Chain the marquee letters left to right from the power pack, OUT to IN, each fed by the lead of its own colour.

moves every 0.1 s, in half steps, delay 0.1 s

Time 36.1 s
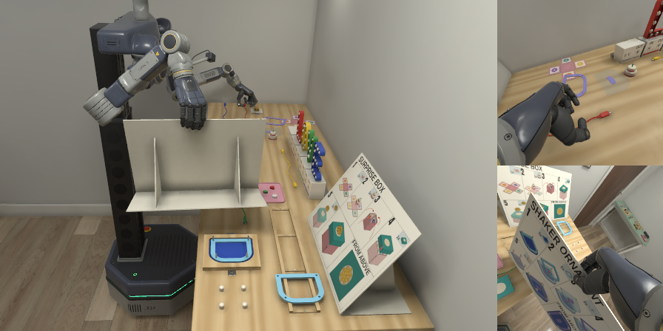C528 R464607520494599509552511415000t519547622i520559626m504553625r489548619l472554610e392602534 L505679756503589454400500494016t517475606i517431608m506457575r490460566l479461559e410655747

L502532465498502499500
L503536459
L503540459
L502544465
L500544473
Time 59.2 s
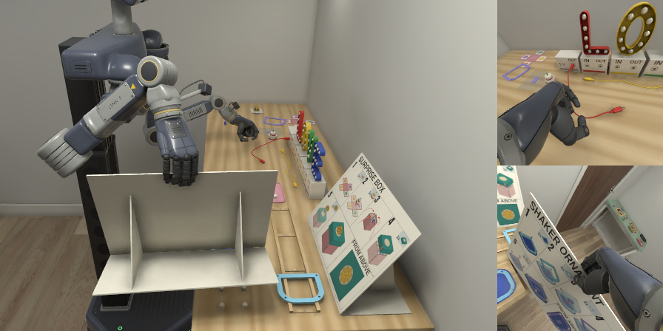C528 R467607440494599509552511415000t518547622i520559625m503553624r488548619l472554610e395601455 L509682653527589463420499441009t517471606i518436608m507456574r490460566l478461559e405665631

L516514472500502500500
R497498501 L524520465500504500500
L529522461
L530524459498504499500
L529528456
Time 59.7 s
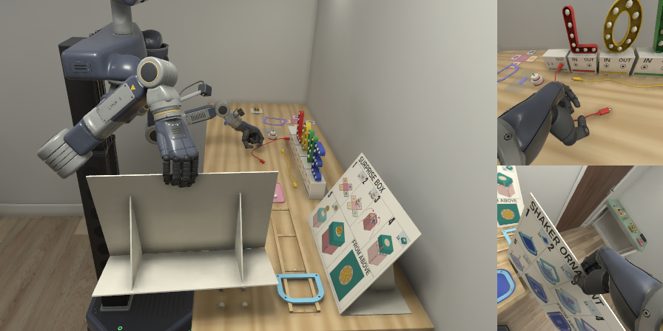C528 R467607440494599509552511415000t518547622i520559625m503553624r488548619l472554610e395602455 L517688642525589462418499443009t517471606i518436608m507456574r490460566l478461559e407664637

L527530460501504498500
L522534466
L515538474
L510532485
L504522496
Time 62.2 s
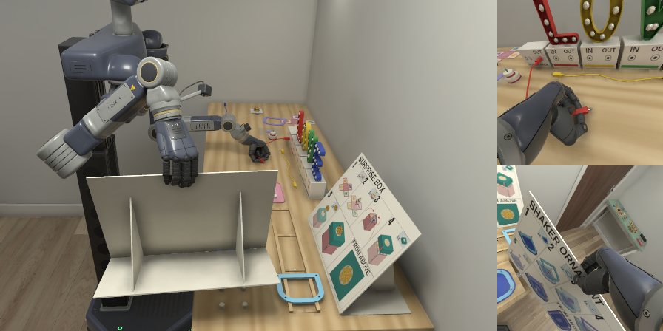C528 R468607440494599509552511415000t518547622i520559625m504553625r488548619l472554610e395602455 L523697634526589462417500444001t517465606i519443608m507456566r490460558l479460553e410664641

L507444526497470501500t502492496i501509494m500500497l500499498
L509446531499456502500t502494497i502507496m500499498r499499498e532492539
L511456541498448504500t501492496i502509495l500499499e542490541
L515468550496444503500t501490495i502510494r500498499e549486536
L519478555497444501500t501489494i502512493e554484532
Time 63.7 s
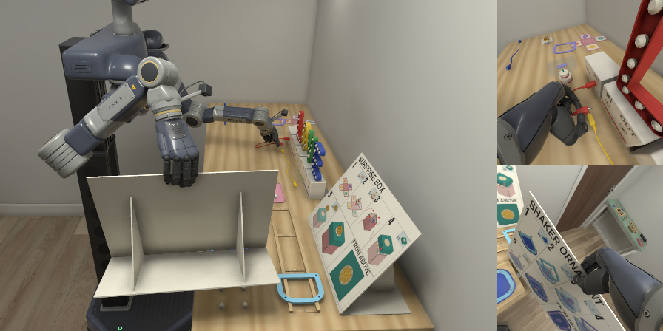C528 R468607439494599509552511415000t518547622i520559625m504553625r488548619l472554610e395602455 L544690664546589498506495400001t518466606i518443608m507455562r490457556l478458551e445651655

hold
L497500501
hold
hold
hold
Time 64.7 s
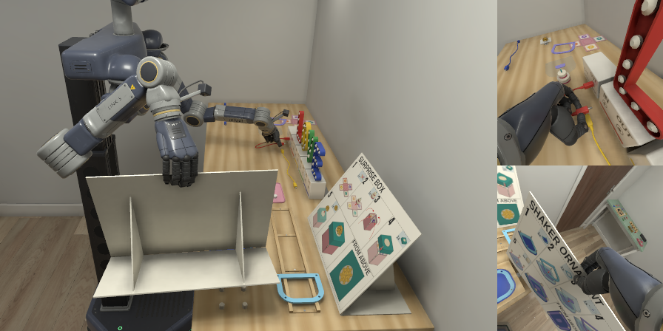C528 R467607439494599509551511415000t518547622i520559625m504553625r488548619l472554610e395602455 L547690664546589498506494400002t518466606i519443608m507455562r490457556l478458551e448649654

L521498504500498500500
L516498504
L511498501
L508498502
L505500503
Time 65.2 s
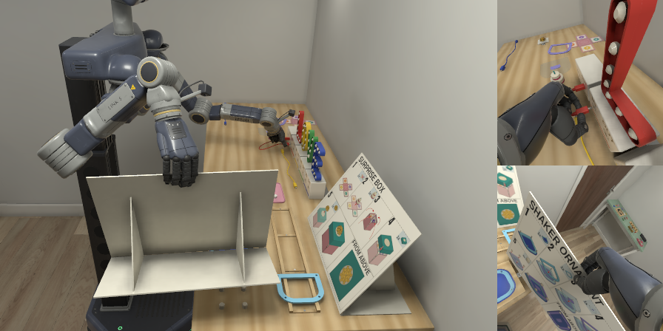C528 R467607439494599509552511415000t518547622i520559625m504553625r488548619l472554610e395602455 L552690664546589498507494400002t518466606i519443608m507455562r490457556l478458551e453646653

L505500503
L505498503
hold
L504496502t500492497i501509495e508492506
L505496503t501490496i502510494
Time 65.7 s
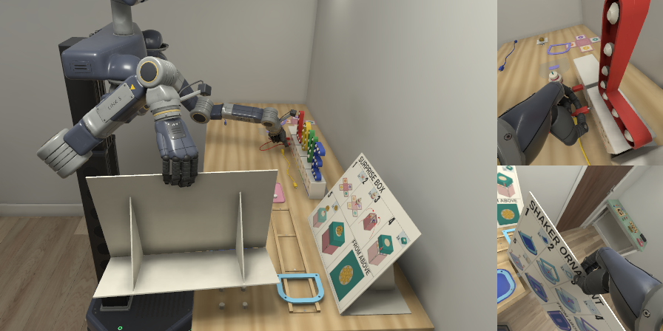C528 R467607439494599509552511415000t518547622i520559625m504553625r488548619l472554610e395602455 L553690664546589498507494400002t518466606i518443608m507455562r490457556l478458551e454645654

L505496503t501489495i502512493
Lt502487493i502513491
Rm501489493r501497499 Lt502486493i500515490
L504498497t503486492i499516489
hold
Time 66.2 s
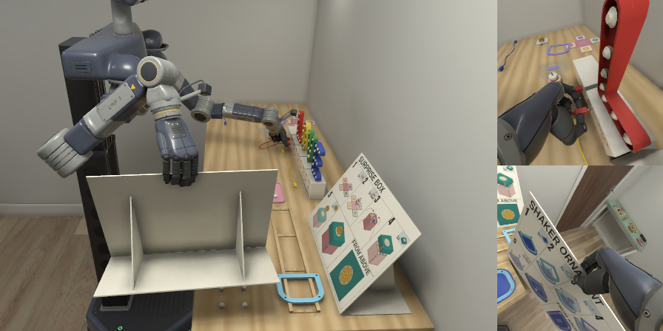C528 R467607440494599509552511415000t518547622i520559625m505553624r488548619l472554610e395602455 L554690664546589498508494400001t516465606i519443608m507455562r490457556l478458551e455645654

Rm500490494 Lt505485492i503516489
hold
Li503515490
hold
hold
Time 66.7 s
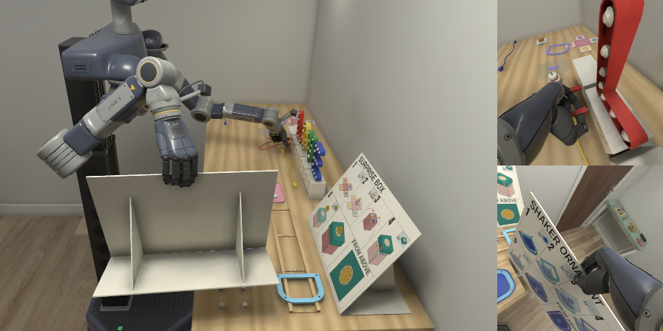C528 R467607439494599509551511415000t518547622i520559625m505553624r488548619l472554610e395602455 L554690664546589498507494400001t518466606i519443608m507455562r490457556l478458551e455645654

hold
hold
L504498502t503482490i503517488
Lt503479487i504520485
L506498501t503478486
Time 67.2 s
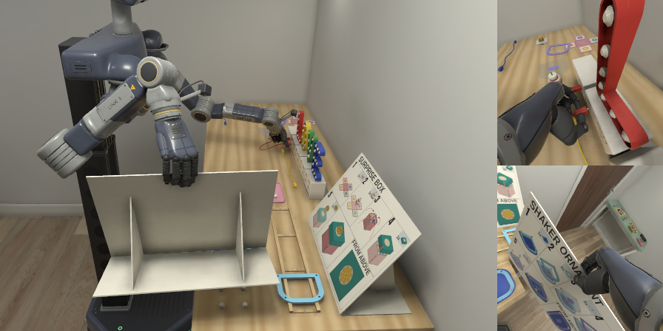C528 R467607439494599509552511415000t518547622i520559625m505554624r488548619l472554610e395602455 L554690664546589498507494400001t518466606i518443608m507455562r490457556l478458551e455645654

L508498502t504477485i505522484
L510498503
L512496504
L513496502
L513496500
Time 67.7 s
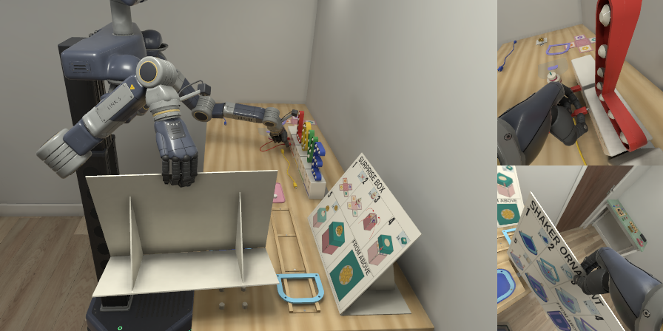C528 R467607439495599509552511415000t518547622i520559625m505553624r488548619l472554610e395602455 L555690664545589499508494400001t517465606i519443608m507455562r490457556l478458551e457644653

L515494501
L516494499
hold
L512494499
hold
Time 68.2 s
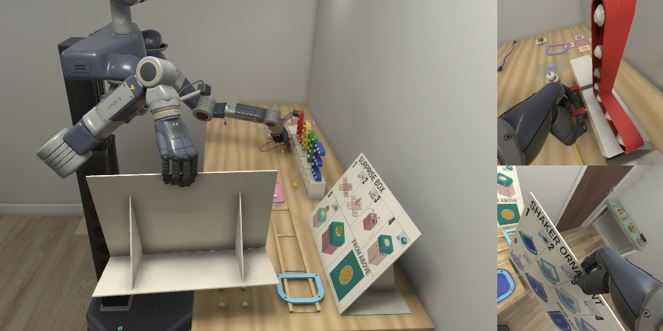C528 R467607440495599509552511415000t518547622i520559625m505554624r488548619l472554610e395602455 L555690664545589499508494400001t516465606i518443609m507455562r490457556l478458551e457643653

hold
L513492500
L516490499
hold
L516490499
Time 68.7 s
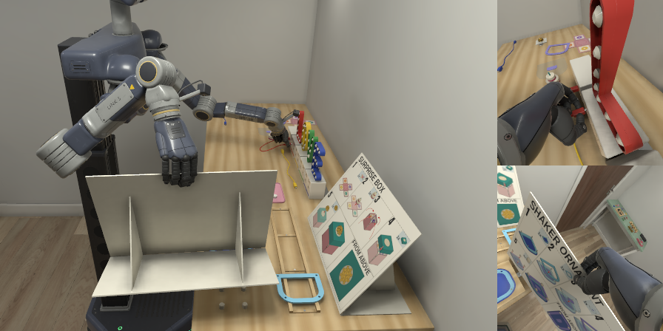C528 R467607440495599509552511415000t518547622i520559625m505554624r488548619l472554610e395602455 L556690664545589499508494400001t516465606i518443609m507455562r490457556l478458551e458643653

hold
hold
hold
hold
hold
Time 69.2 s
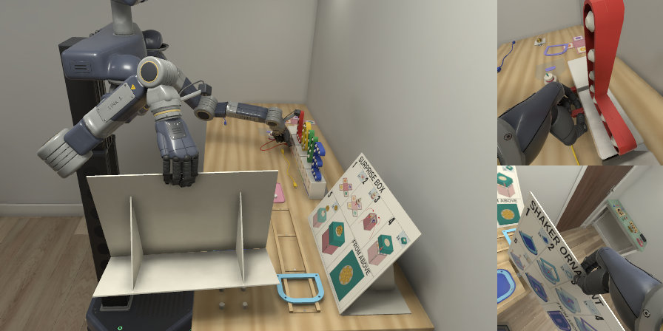C528 R467607439494599509551511415000t518547622i520559625m505554624r488548619l472554610e395602455 L557690664546589499508494400001t517465606i518443609m507455562r490457556l478458551e459642653

hold
hold
L507494499
L510496498
hold
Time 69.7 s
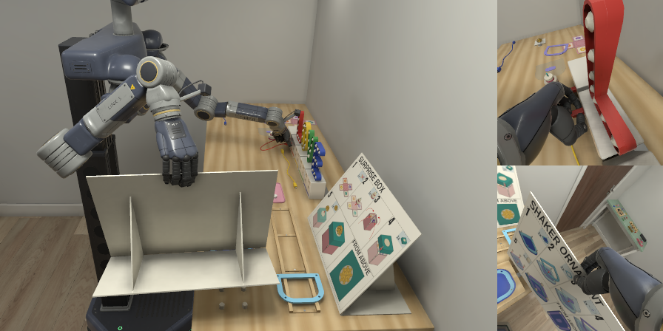C528 R467607439495599509552511415000t518547622i520559625m505554624r488548619l472554610e395602455 L557690664545589499508494400001t517465606i518443609m507455562r490457556l478458551e459642653

Lt506477486i506523482
hold
L509496500
hold
hold
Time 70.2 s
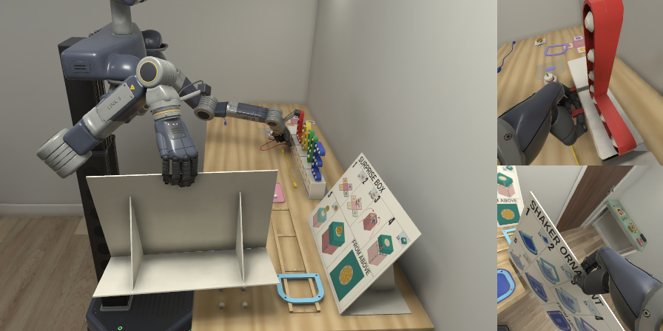C528 R467607439495599509552511415000t518547622i520559625m505554624r488548619l472554610e395602455 L557690664545589499508494400001t517465606i518443609m507455562r490457556l478458551e459642653

L506496501t503488494i503513492
L504498502498500499500t500499500i500501500
L502498501t500502500i500499500
L499498502t500503500i499497500
L496500503500500500500t500504501i499496500
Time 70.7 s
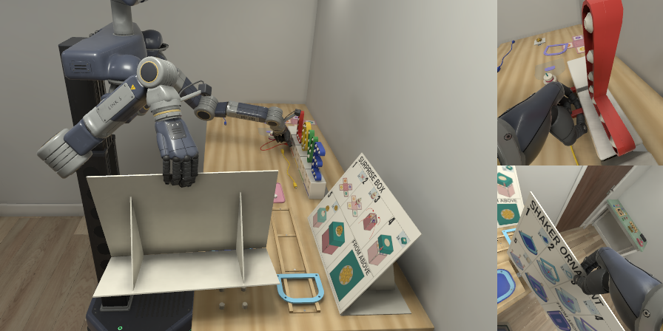C528 R468607439494599509551511415000t518547622i520559625m505554624r488548619l472554610e395602455 L558690664546589498508494401004t516467606i518441609m507455562r490457556l478458551e459642653

Lt500503500i499496500
Lt500501500
hold
Lt501500500i500499499m500501504r500501504l500502503
L497498501t501500500m500501506l500501503
L495492502m500500507r500503504l501502506
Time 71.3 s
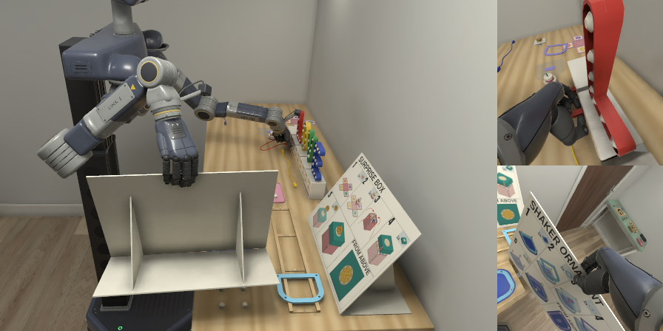C528 R467607439494599509551511415000t518547622i520559625m505554624r488548619l472554610e395602455 L557690664546589498508494401008t517469606i518437608m507456565r490458558l478459552e459642653

L488484501m500500506r500501505l500501503
L477466502m500500505l500500503
L464446500i500501500r500499503l500500502
L453436499r500500502
L446436500m500500501r500500502l501500501
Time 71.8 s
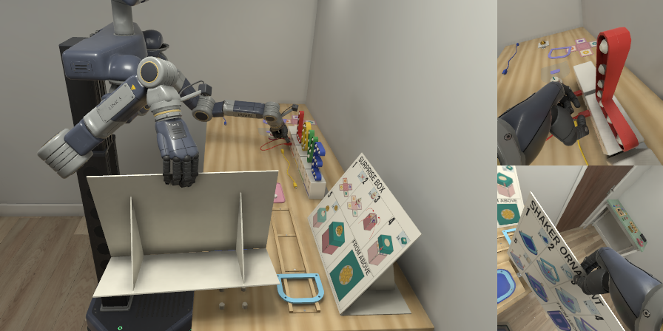C528 R467607439494599509552511415000t518547622i520559625m505554624r488548619l472554610e395602455 L552681664546589498508494401008t517469606i518437608m507456573r490459564l478460558e453645656

L451450500l501500501
L464468500r500500501e486506511
L479484501l500501501
L490494502
hold
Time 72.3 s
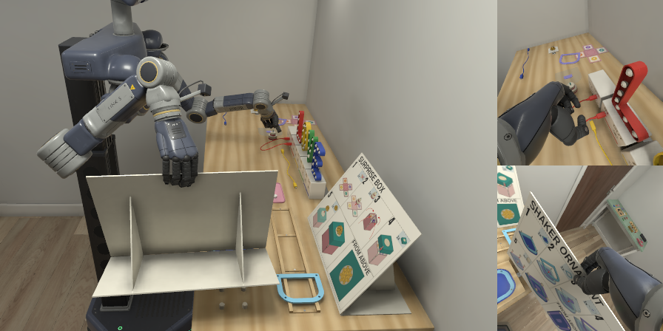C528 R467607439494599509552511415000t518547622i520559625m505554624r488548619l472554610e395602455 L542671663546589498508494401007t517469606i518437608m507456574r490459566l479461559e449648658

hold
hold
Lt500501501i499499502
Lt501507509i498490511
Lt501519517i497475517
Lt499533515i498466512
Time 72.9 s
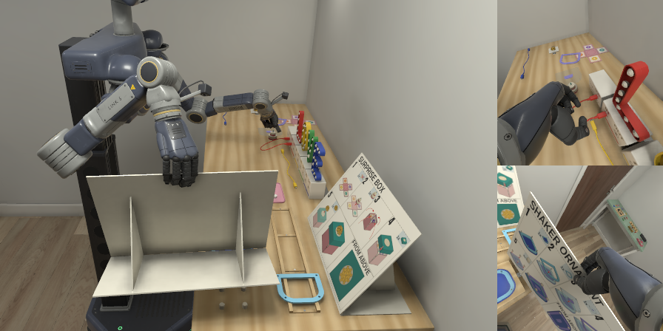C528 R467607439494599509552511415000t518547622i520559625m505554624r488548619l472554610e395602455 L542671663546589498508494401023t518478617i515424621m507456574r490459566l478461560e449648658

Lt498533507i500474504
Li501484498
Lt499510498
Lt499504499
hold
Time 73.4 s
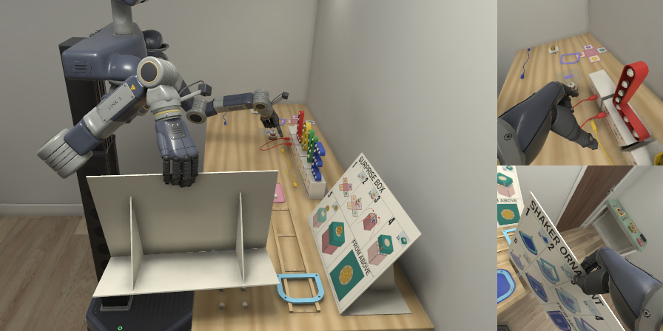C528 R467607439494599509552511415000t518547622i520559625m505554624r488548619l472554610e395602455 L542671663546589498508494401071t515513623i515397625m507456574r490459566l478461560e449648658

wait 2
L495500488500504500500t500488502i500507501
L490500470501510498500t500483502i500512501
L481502444502520496500t500486501
L475502420502530496500t500490499i500505498
L477502403500536496500t500490499i500507499e473520486
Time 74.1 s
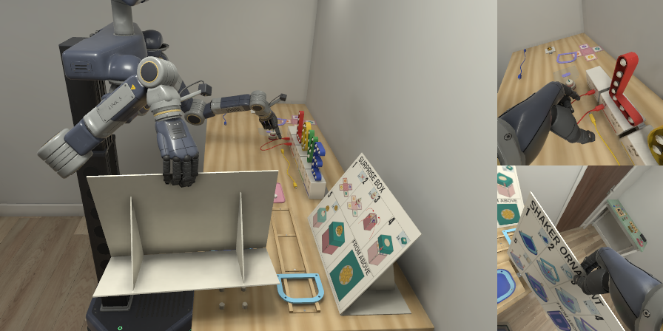C528 R468607440494599509552511415000t518547622i520559625m505554624r488548619l472554610e395602455 L540671654546588494497495400048t516496625i515410626m507456574r490459566l478461560e444652655

L483504393501538494500t500488500i500511500e478516486
L487506388501538494500t500488500i500513500e486512484
L494504387499540493500t500490500i500512500e495508484
L500504388499540493500t500491500i500511500e505502485
L505504388498540495500t500498500i500505500e514498485
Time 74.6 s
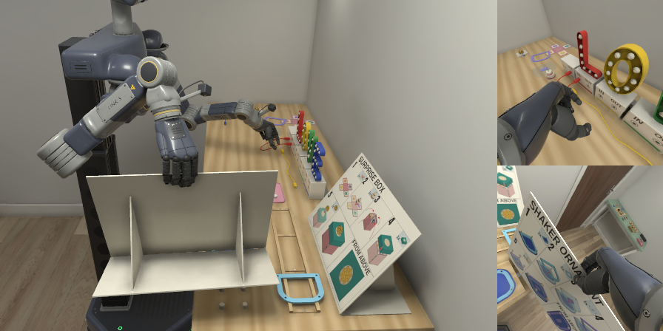C528 R467607439494599509552511415000t518547622i520559625m505554624r488548619l472554610e395602455 L537672623546586478461497408023t515479624i515426625m507456574r490459566l478461560e442654651

L507504389498540495500t500498500i500504500e521494486
L506504391498538495500t500498499i500505499e523492485
L505502397498536495500t501486497i502516496m500500498r500500498l501500498e523490485
L504502408498534495500t500496499i500504499m499500500r500501500l501500500e525490486
L502502434498524495500t500488497i501510497m500500498r500500498l500499499e519492489
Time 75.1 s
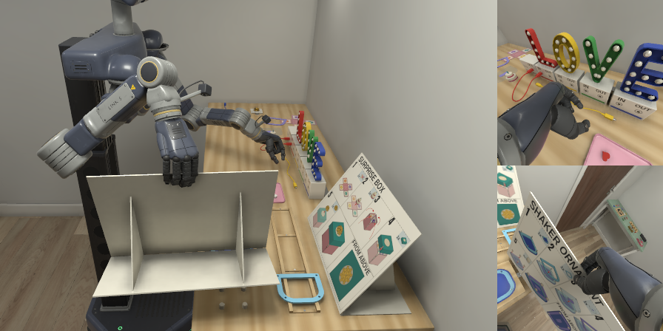C528 R467607439494599509552511415000t518547622i520559625m505554624r488548619l472554610e395602455 L539674592539584462431499428006t516470623i517441623m507456573r490460565l479461559e448652647

L502500461497514496500t499506502i498491502m500500502r500500501l500500501
L499498484i499491502
L496498498498502499500
hold
hold
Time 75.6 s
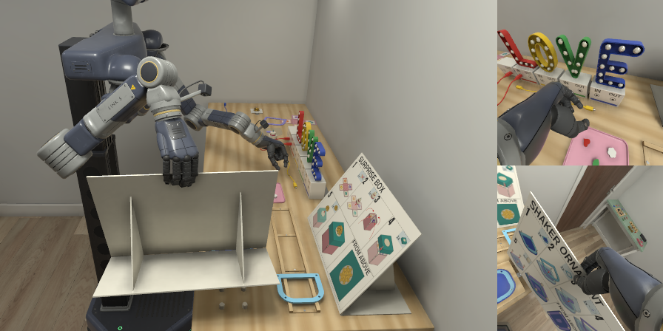C528 R467607439494599509552511415000t518547622i520559625m505554624r488548619l472554610e395602455 L539674584537583457424500435015t515474624i515432625m506456575r490460566l479461559e449652646

hold
hold
L505504503
L512508504
L521516502
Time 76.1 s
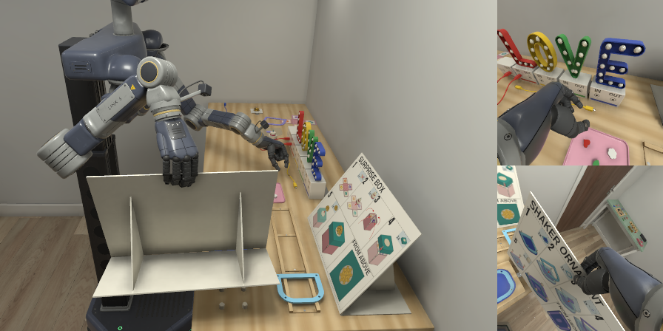C528 R467607439494599509552511415000t518547622i520559625m505554624r488548619l472554610e395602455 L540675584537583457424500435015t515475625i515432625m506456575r490460566l479461559e450651646

L530526502
L538530504502502501500
L540532505
L537538503
L530544502
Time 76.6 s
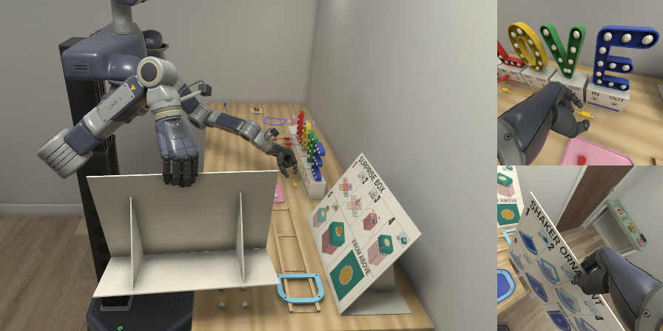C528 R468607439494599509552511415000t518547622i520559625m505554624r488548619l472554610e395602455 L551684584536583457424500435015t515475625i515432625m506456575r490460566l479461559e455648643

L521544504e513490491
L512540504
L505532503
L499520502
hold
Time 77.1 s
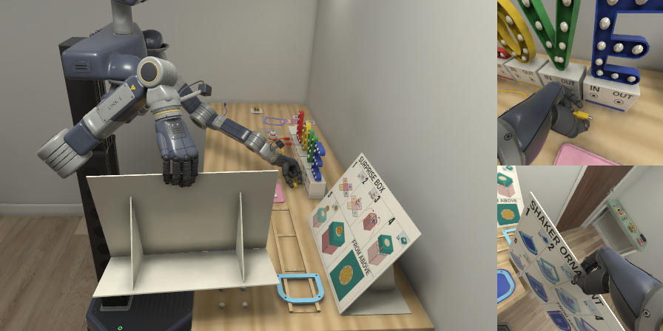C528 R467607439494599509552511415000t518547622i520559625m505554624r488548619l472554610e395602455 L555694584536583457424500435015t515474625i515432625m506456575r490460566l479461559e456647641

Rm500490495r501496498 L496504503
hold
hold
Lt499494500i500504500
L498504504
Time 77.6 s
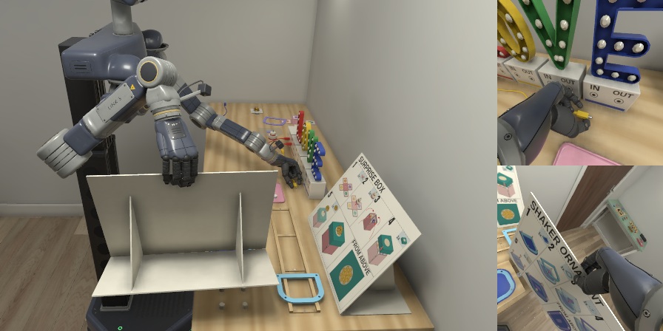C528 R467607439494599509552511415000t518547622i520559625m504553625r489548619l472554610e395602455 L555694584536583457424500435014t516474625i515433625m506456575r490460566l479461559e456647641

Rr500497498 Lt499494500i500504500
L498504504t499494499i500504500
Lt498494499i500504500
Lt498494499i500505500
Lt499496500i500505500
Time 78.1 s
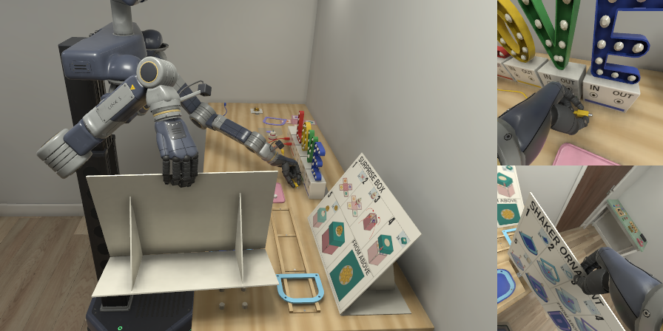C528 R467607439494599509552511415000t518547622i520559625m504553625r489548619l472554610e395602455 L555694584536583457424500435004t516466624i516438626m506456575r490460566l479461559e456647641

Lt499500500i500502500
Lt500490497i501511496m500500498r500500499l500500499
Lt502480492i504521491m500500497r500500497l500500497
Lt503472487i506527487m500500497l501500497
Li504525488m500500497r500500497
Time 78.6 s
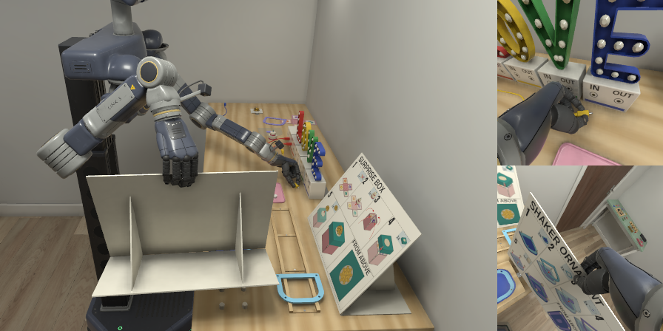C528 R467607439494599509552511415000t518547622i520559625m504553625r489548619l472554610e395602455 L555694584536583457424500435000t517463624i516442625m506456572r490460563l479461557e456647641

Li504526488m500500497r500500497l501499497
Lt501474488m500500497r500500497
Lm500500497r500500497l500500498
Li504526487m500500497r500500497l500500498
hold
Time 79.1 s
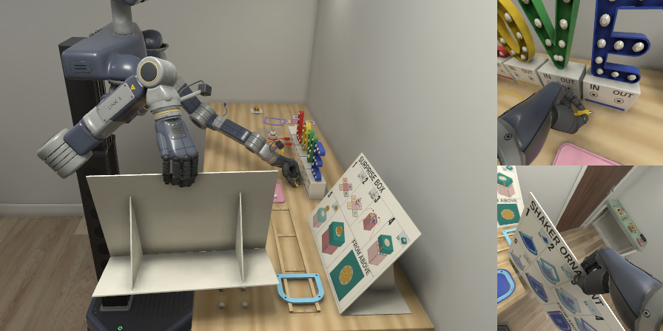C528 R467607439494599509552511415000t518547622i520559625m504553625r489548619l472554610e395602455 L555694584536583457424500435000t517463623i517442625m507456567r491460559l479460553e456647641

Lm500500497r499499498l500499498
hold
L496498504
L494488504m500499498r500499499l500499499
L491470504t501477490i504523489
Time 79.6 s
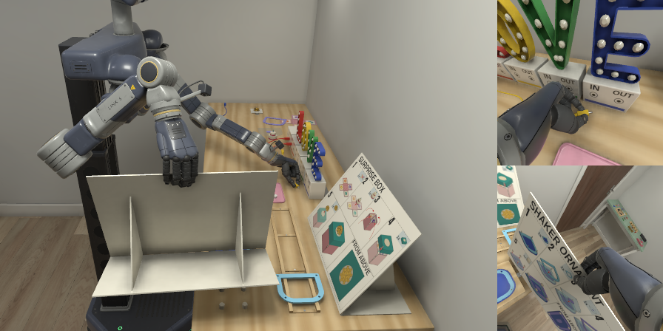C528 R467607439494599509552511415000t518547622i520559625m504553625r489548619l472554610e395602455 L554693584536583458424500435000t517463623i516442625m507456564r490459557l478459551e456648641

L487446504498502499500t500485494i503515494m500499498r500499499l500499499
L479428510496508496500t499490496i501511496r500499499
L473416518494514495500t499488496i500513495r500498499e482504540
L469408525490518493500t501484495i502516494e477504549
L465404529487524491500t501481493i503518493e469506552
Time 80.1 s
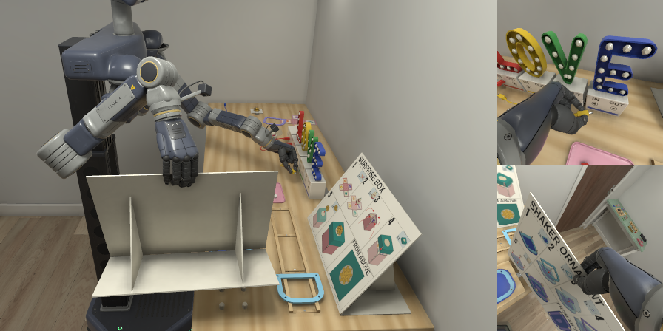C528 R467607439494599509552511415000t518547622i520559625m504553625r489548619l472554610e395602455 L549674587535579450418500442001t516464624i516442625m507455562r490457555l478458550e452649650

L464402536484530492500t502478491i504521491m500500501e466502554
L466396541484532492500t502476489i504524489e471492557
L468394546484532492500t502474488i505526488e481482560
L473394549483534494500i504526487
L478394552482534495500
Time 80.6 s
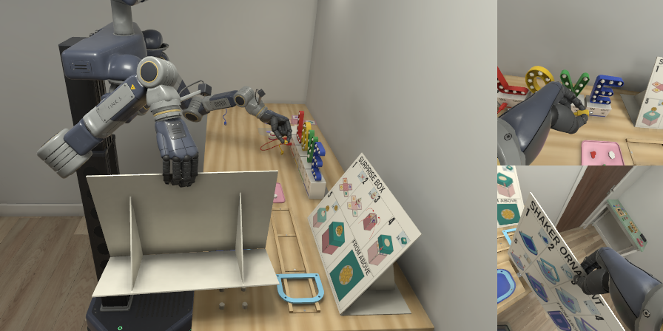C528 R467607439494599509552511415000t518547622i520559625m504553625r489548619l472554610e395602455 L540646597523569431405500468000t516463623i517442625m507455563r490457555l478458550e445646665

L481394555484534496500t503475488
L485396557486536497500
L486396558485536499500
L485402564485538499500
L484414572486540502500t502478490i503524489
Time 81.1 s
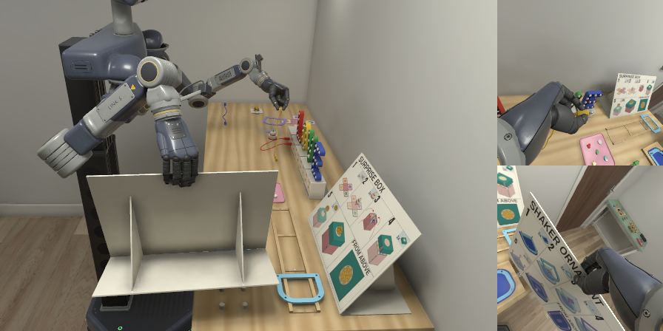C528 R467607439494599509552511415000t518547622i520559625m504553625r489548619l472554610e395602455 L535618612499558419400499501000t516462623i517442625m507455563r490457555l478458550e448634677

L474452574488544501500t503476490i504525488
L459508569494544499500t503475489i504526487e497486514
L442552549501540498500
L424572522508534497500t502477490i504523489
L413580499512530495500t502481492i504519492
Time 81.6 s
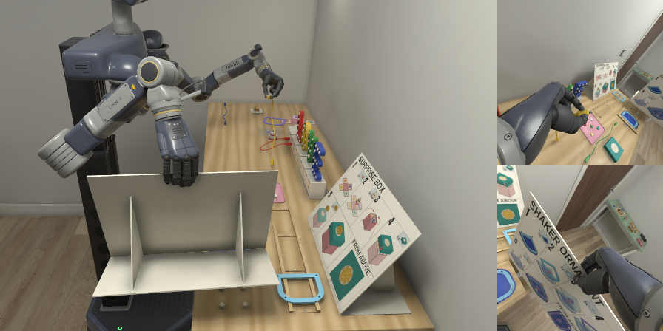C528 R468607440494599509552511415000t518547622i520559625m504553625r489548619l472554610e395602455 L521622626469556423407500537000t517463623i517442625m507455563r490457555l478458550e446633681

L409580485512526495500t502478491i504522490
L411578482513524496500t502475489i501525488e444546487
L411578482513524493500t503474488i503526487e443544485
L413580481513522493500e440546476
L418584481513522491500e440544468
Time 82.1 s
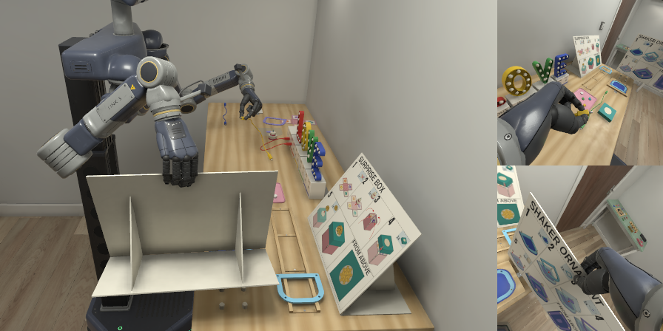C528 R467607440494599509552511415000t518547622i520559625m504553625r489548619l472554610e395602455 L496644622458567439418500557000t517463623i516442625m507455563r490457555l478458550e429647675

L422588481514522489500
L427592481514522489500
L433592482513522488500
L441592484513520488500e444534443
L449590485513516488500e448528438
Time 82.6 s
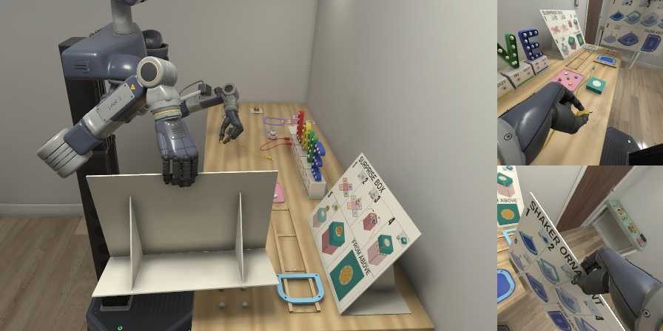C528 R467607439494599509552511415000t518547622i520559625m504553625r489548619l472554610e395602455 L477670617455578456431500572000t517463623i516442625m507455563r490457555l478458550e412658661

L456588489510514489500e455526430
Rr500498499 L466582492506510492500e465520431
L479574494504506496500e477514439
L488556496
L493536501
